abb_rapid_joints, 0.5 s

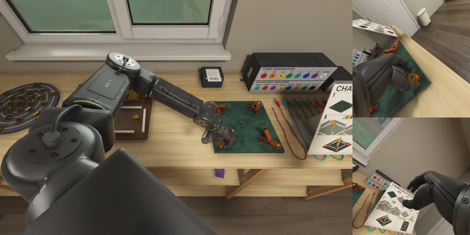R joints 86 92 -81 126 64 -19 30, 511 -289 371, 58 27 -76, 69 32 64, 28, tips 13 19 105, 20 59 105, 5 60 105, -8 34 55, -18 33 50. L joints 74 46 -108 106 57 -30 21, 469 101 42, -1 1 -100, -58 81 1, 21, tips 11 -22 105, 20 -55 105, 5 -57 106, -8 -34 56, -18 -32 50. Torso joints 742. Base. Head 40 52. Camera 111 48 625, 47 40 -79, 64 -77 0
T_ROB_R: MoveAbsJ [85.8,92.2,-81.2,126.3,63.5,-18.8,30.2], vmax, fine, tool0;
T_ROB_R: g_MoveTo 28.2;
T_ROB_R: Set_thumb [12.9,18.9,104.8];
T_ROB_R: Set_index [19.8,59.4,105.3];
T_ROB_R: Set_middle [5.1,60.0,105.3];
T_ROB_R: Set_ring [-8.2,34.0,55.5];
T_ROB_R: Set_little [-18.1,32.8,49.7];
T_ROB_L: MoveAbsJ [74.4,46.3,-108.3,105.9,56.6,-30.1,20.7], vmax, fine, tool0;
T_ROB_L: g_MoveTo 21.2;
T_ROB_L: Set_thumb [11.1,-22.3,104.6];
T_ROB_L: Set_index [20.4,-55.4,105.4];
T_ROB_L: Set_middle [5.1,-56.9,105.9];
T_ROB_L: Set_ring [-8.2,-33.7,55.6];
T_ROB_L: Set_little [-18.0,-32.5,50.1];
Set_torso [742.1];
Set_base [0.0,0.0,0.0];
Set_head [40.0,52.1];

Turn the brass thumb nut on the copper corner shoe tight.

T_ROB_R: MoveAbsJ [85.7,92.2,-81.2,126.3,63.5,-18.7,30.2], vmax, fine, tool0;
T_ROB_R: Set_thumb [13.0,19.0,104.9];
T_ROB_R: Set_index [19.7,58.9,105.2];
T_ROB_R: Set_ring [-8.3,34.0,54.9];
T_ROB_R: Set_little [-18.0,32.9,49.7];
T_ROB_L: MoveAbsJ [73.9,46.5,-107.6,106.1,54.6,-30.5,22.9], vmax, fine, tool0;
T_ROB_L: g_MoveTo 2.3;
T_ROB_L: Set_thumb [15.7,-51.7,91.8];
T_ROB_L: Set_index [17.7,-40.5,100.3];
T_ROB_L: Set_middle [5.0,-41.7,99.4];
T_ROB_L: Set_ring [-8.2,-33.8,52.6];
T_ROB_L: Set_little [-16.7,-32.5,46.9];
Set_base [-0.2,0.0,0.0];
Set_head [39.9,52.1];
